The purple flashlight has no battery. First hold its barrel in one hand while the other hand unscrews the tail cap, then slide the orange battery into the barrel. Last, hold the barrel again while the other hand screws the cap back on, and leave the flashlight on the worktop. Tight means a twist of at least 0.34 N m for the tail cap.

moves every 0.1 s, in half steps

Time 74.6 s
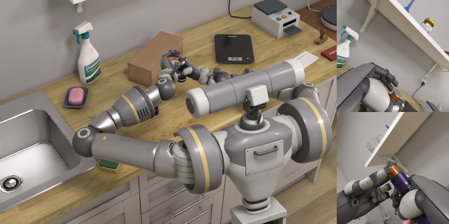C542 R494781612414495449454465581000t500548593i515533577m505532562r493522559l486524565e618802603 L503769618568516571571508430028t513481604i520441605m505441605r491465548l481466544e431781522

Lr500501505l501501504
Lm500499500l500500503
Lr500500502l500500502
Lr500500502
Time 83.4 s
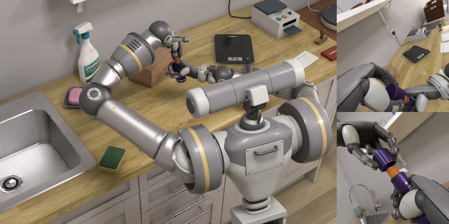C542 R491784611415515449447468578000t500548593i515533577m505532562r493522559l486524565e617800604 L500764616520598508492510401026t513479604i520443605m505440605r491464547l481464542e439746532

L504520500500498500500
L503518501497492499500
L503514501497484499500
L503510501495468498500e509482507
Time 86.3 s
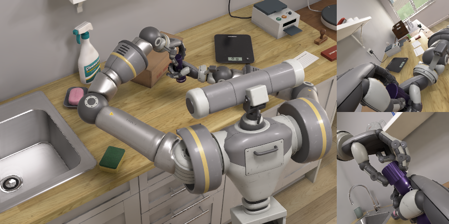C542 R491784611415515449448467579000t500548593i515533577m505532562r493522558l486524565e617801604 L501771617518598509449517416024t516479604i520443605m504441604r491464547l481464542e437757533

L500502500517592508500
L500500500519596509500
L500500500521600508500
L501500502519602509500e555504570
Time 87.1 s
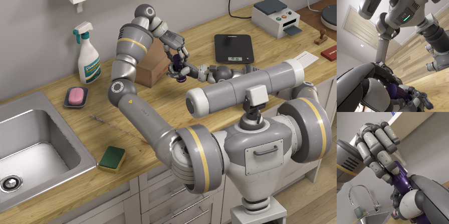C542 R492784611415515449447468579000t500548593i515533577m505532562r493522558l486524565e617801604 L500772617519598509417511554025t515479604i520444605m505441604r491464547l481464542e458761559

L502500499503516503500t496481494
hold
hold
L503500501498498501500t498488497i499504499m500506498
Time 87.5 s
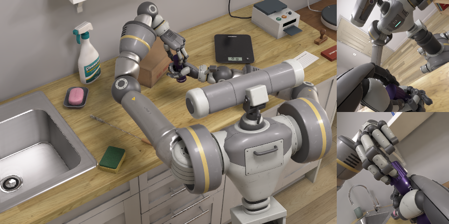C542 R492784611415515449448468579000t500548593i515533577m505532562r493522558l486524565e617801604 L500772617519598509421509560025t513479604i520444605m505441605r491464547l481464542e459760560

L503500501498496501500t500497500i500501500m500502500
L503500501500496500500t501500500i500499500m500499500
L503500501500496500500t501500500
L503500501500494500500t500500499i500499500m500499500
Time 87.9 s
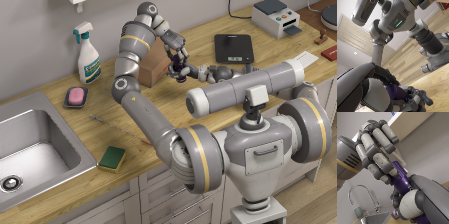C542 R492784611415514449447468579000t500548593i515533577m505532562r493522558l486524565e617801604 L500772617519598509420510559028t514481605i521443605m505440605r491464547l481464542e459761560

L502500499498488501500t499500500i500499500m500499500
L500498500491458500500t499503500i500496500m500496500
L498496501481426497500t498504500i499492500m500495500r500501503l500501503
L497498499480408494500t498504500i499494500m500497500e439508441
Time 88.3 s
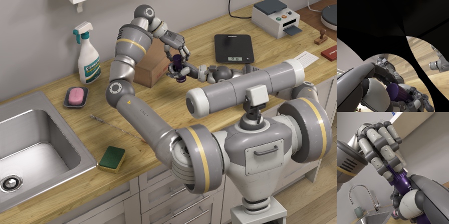C542 R491784611415515449447467578000t500548593i515533577m505532562r493522558l486524565e617801604 L500771617517598507406514530035t514484604i521438605m505436605r491464547l481465543e453762555

L500500500482400493500t499502500r500502506l501502505
L502498499483398492500r500500503l500501502
L502500499483400492500r500499503l501502503e451484432
L503498501483402492500r500500502l501501502
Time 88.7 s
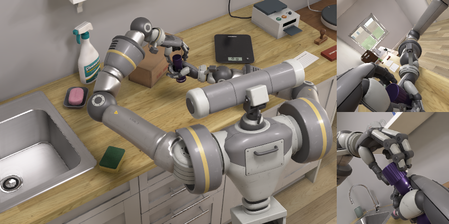C542 R491784611415515449447468578000t500548593i515533577m505532562r493522558l486524565e617801604 L500771617516598507413518454039t513486604i520435605m505435605r491465552l482467547e441761540

L503498501483406492500r500500502l501501502e478452449
L503498501485410491500
L500498500485410491500r500501501l500500501
L501500502483410492500e510448493
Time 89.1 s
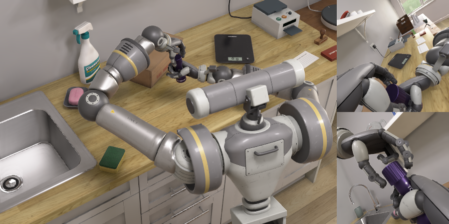C542 R491784611415515449447467578000t500548593i515533577m505532562r493522558l486524565e617800604 L501771617517598507465513407039t513486604i520435605m505435605r491465554l482468549e438751532

L502500504483408492500
L501500502483406492500r500500501
L501498502483402492500e544444531
L499498503483398492500
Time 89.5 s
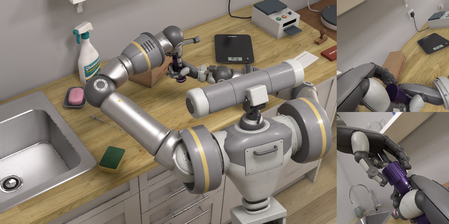C542 R491784611415515449447468578000t500548593i515533577m505532562r493522558l486524565e617801604 L501771617518598507535500406039t513486604i520435605m505435605r492466555l482468550e444739536

L499498503482398493500
L499502503484414494500e559464544
L501500502492454497500
hold
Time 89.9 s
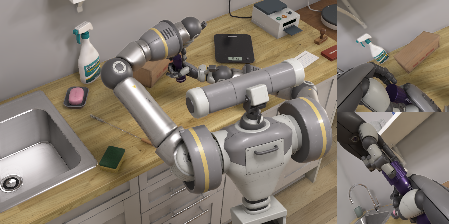C542 R491785611415515449447468578000t500548593i515533577m505532562r493522558l486524565e617801604 L500771618518598507581490442039t513486604i520435605m505435605r492466556l482468550e455732544

hold
L500502500500500500500
hold
hold
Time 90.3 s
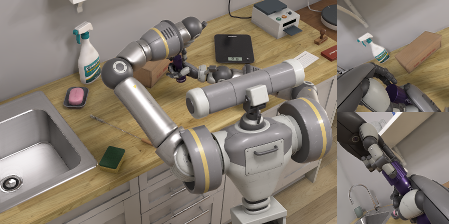C542 R491784611415515449447468578000t500548593i515533577m505532562r493522558l486524565e617801604 L500771618518598507582490443039t513486604i520435605m505435605r492466556l482468550e456731544

L499498498500502500500t500497500i500503500m501502500
L500500500500504500500t500495500i500505500m501504500
L500500500502504499500t500495500i500505500m500504500
L500500500502504499500t500496500i500505500m500504500
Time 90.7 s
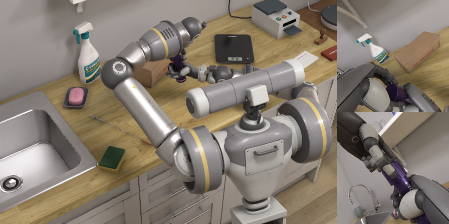C542 R491784611415515449447468578000t500548593i515533577m505532562r493522558l486524565e617801604 L500771618518598507580490441033t513483604i520439605m506438605r492466556l482468550e455732544

L500500500501504502500t500496500i500505500m500504500
L500500500501504502500t500501500m500502500
Lt500493498i500503499m500502499r500500499
L500500500502508499500t501484496i499506498m500506498r500500497l500499498
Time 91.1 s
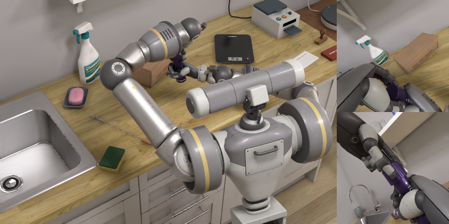C542 R491784611415515449447467578000t500548593i515533577m505532562r493522558l486524565e617801604 L500771618517598508579491439029t513482605i520443605m505440605r492466555l482468550e454732544

L502500499505540502500t501478494i499508497m500508497l501500498
L501498497511572506500m500509497l501500498
L499500498516590506500i499510498m499510497r500500498l501499498e446538456
L499500498518598505500r500500498l501500498
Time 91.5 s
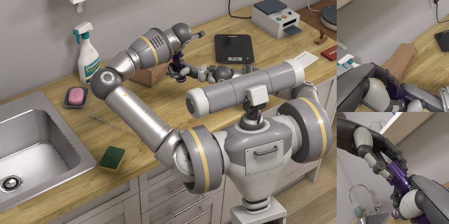C542 R491784611415515449447468578000t500548593i515533577m505532562r493522558l486524565e617801604 L501771617518598507542499409025t514480604i520443605m505441605r492466553l483467547e446738537

L501498497518598507500i499509498r500500498l500500498
L499500498518594507500t500480494r500500498l500500498
L499500498516592506500e477548486
L499500498516590506500r500500498l500499498
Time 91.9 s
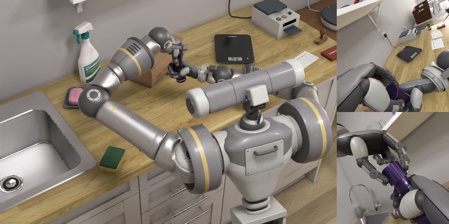C542 R491784611415515449447468578000t500548593i515533577m505532562r493522558l486524565e617801604 L501771617517598507480510403025t514480604i520444605m504441605r492466550l482467545e438749532

L500498500516590506500
L498500501516592506500
L498500501517594508500m501509497r500499498l500499499
L498500501518598507500
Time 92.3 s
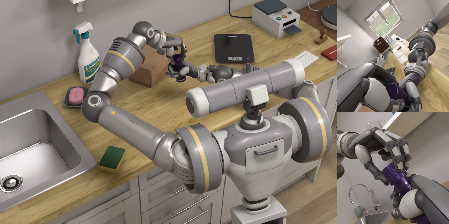C542 R491784611415515449447468578000t500548593i515533577m505532562r493522558l486524565e617800604 L500771617517598506422518440025t514480604i520444605m504441605r492466549l482466544e440759538

Rt507527479 L500498500518602507500
Rt506528477 L500500500518604507500e558504573
L500500500517604508500
L500498500517604510500t499480494r500499500
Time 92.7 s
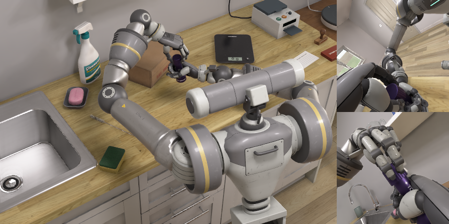C542 R491784611415515449447468578000t499548592i515533577m505532562r493522558l486524565e617800604 L500771617518598507404516523025t514480604i520443605m506441605r492465547l482465543e451762553

L500498500515588509500
Rt508528478 L502498499509546505500e536482528
L502498499503514501500
R497500497 L499498498
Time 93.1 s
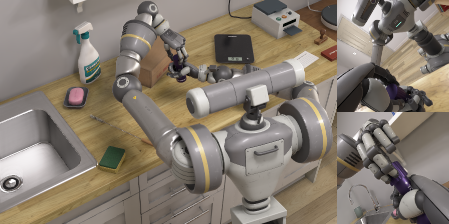C542 R492784611415515449447468579000t498548592i515533577m505532562r493522558l486524565e617800604 L500771617518598508421510560025t514479604i520443605m506441605r492464547l482465543e460759560

hold
L503500501499500503500t499488497i499506498m500506498
L500498500499498503500t500498500i500501500m500501500
L502498499498496501500t500501500i500499500m500499500
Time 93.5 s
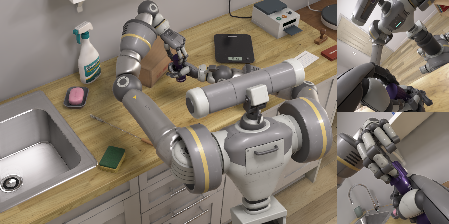C542 R492784611415515449447468579000t499548592i515533577m505532562r493522558l486524565e617801604 L500771617517598507420510560026t514480604i521443605m506440605r492464547l482465543e460759560

L502498499
R500500500 L500500500500496500500t499500500i500499500m500499500
L500500500500496500500t499500500m500499500
L499500498497484499500t499503500i500496500m500496500
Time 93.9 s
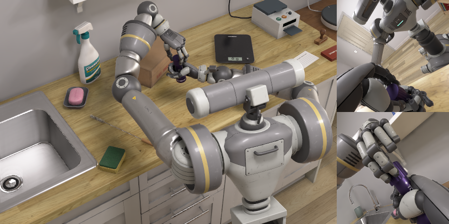C542 R491784611415515449447468578000t499548592i515533577m505532562r493522558l486524565e617800604 L500771617517598508419510557030t514482605i521441606m506439605r492464547l482465543e460759560

L500500500492452497500t499505500i499493500m500495500r500501503l500502502
L499500498486424493500t499504500m500497500l500502504e442514451
L498500496483412492500t499502500i499497500r500503504l500502504
L501500497483408492500r500501505
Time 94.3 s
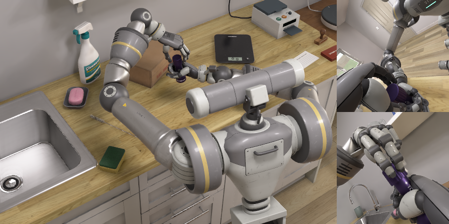C542 R491784611415515449447468578000t499548592i515533577m505532562r493522558l486524565e617800604 L500771616517598507402516510039t513486605i520435606m506435605r492466551l482467546e449762551

L503500501483406492500e445494434
L503498501483406492500l501500501
L502498499483406492500r500500502l501500501
L503498501483406492500l501500501e478462451
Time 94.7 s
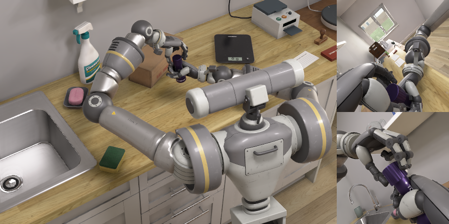C542 R491784611415515449447468578000t499548592i515533577m505532562r493522558l486524565e617801604 L500771616517598507422518441039t513487605i520435606m506435605r492466555l482468548e439759537

L503498501483408492500l500500501
L503500501483410492500l500500501
L501502502483410492500l500500501
L500500504483410492500e519446505
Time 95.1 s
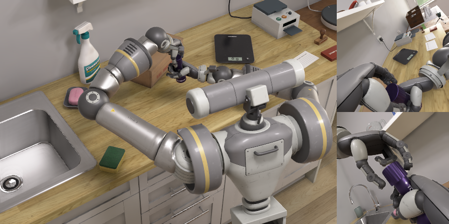C542 R491784611415515449447468578000t499548592i515533577m505532562r493522558l486524565e617800604 L500771617517598507471512405039t513487605i520435606m506435605r492466556l482468549e438749532

L501498502483408492500l500500501
L501496502486414493500
L499498503492448497500
L499500503497482499500
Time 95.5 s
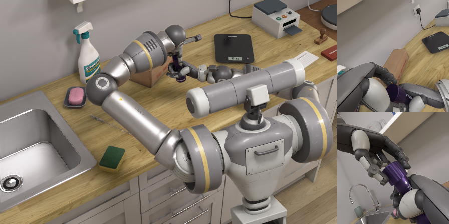C542 R492784611415515449447468578000t499548592i515533577m505532562r493522558l486524565e617800604 L501771617518598507535501406039t513487605i520435606m506435605r492466556l482468550e444740536

hold
hold
hold
Li500501500m500501500
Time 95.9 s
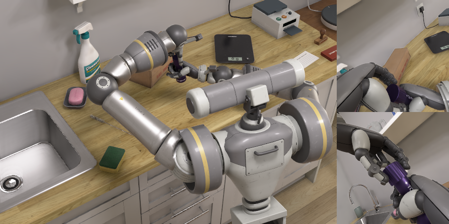C542 R491784611415515449447468578000t498548592i515533577m505532562r493522558l486524565e617800604 L500771617518598507537500407039t513487605i520435606m506435605r492466556l482468550e444740536

L499500498500502500500t500496500i500504500m500504500
L499500498502504499500t500495500i500505500m500505500
L500500500502504499500t500495500i500506500m500505500
L500500500500504500500t500495500i500506500m500505500
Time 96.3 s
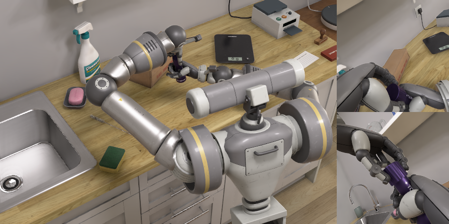C542 R491784611415515449447468578000t498548592i515533577m505532562r493522558l486524565e617800604 L500771617518598508534501406030t513482605i520441606m506440606r492466556l482468550e444740536

Lt500498500m500501500
L500500500500504500500t500493498i500503499m499504498r500500499l500499500
Lt501485496i499506498m499508497r500500498l500499498
L500500500503508501500t501482495i499508498m499509497r500500497l501500498
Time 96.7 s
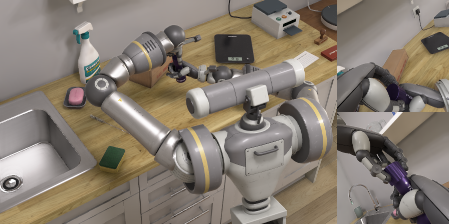C542 R491784611415515449447468578000t498548592i515533577m505532562r493522558l486524565e617800604 L500771617518598507531501405027t513481604i520442605m505441605r492466554l482467549e444741536

L502500499508536503500t500486497i499506498m500507498l501500498e484512483
L501500497511566506500t500486497i499507498m500507498r500500498l501500498
L498500496514582507500t500485496i499508498m501508498r500500498l500500498
L499500498516588506500t500484496r500500498l500500498
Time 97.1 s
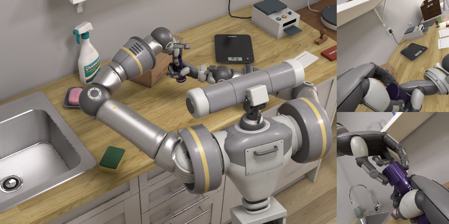C542 R491784611415515449447467578000t498548592i515533577m505532562r493522558l486524565e617801604 L500771617518598507481510402026t513480604i520442605m505441605r492467552l483467546e439747532

L500500500516590506500t500483495i499509498m500509497r500500498l500500498e485560506
L499500498517590508500m500510497r500500498
L497500499517592508500t500485496i499508498m500509497r500500498l500499498
L499498498518594507500t500487497m500508497
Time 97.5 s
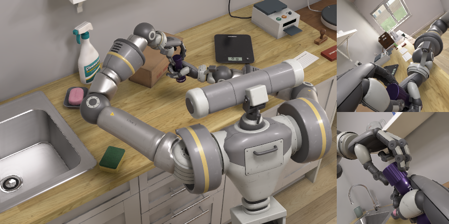C542 R491784611415515449447467578000t498548592i515533577m505532562r493522558l486524565e616802604 L500771617518598507429517432026t513480604i520442605m505441605r492467549l482467545e438759536

L501500497518596507500r499499498
L500500500517596508500i499507498l500499499
L498500501517596508500
L497500499518596507500e557486560
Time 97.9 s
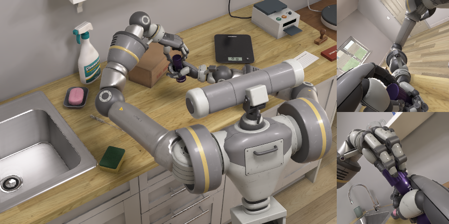C542 R491784611415516449447468578000t498548592i515533577m505532562r493522558l486524565e616802604 L500771617518598507402517509027t513480604i520442605m505441605r491466548l482465543e447764549

L499500498518594507500
L499498498517592508500r500499499e568474556
L498500501511562506500t499485496i499508498
L498500501503524503500t500483495m500509497r500499500
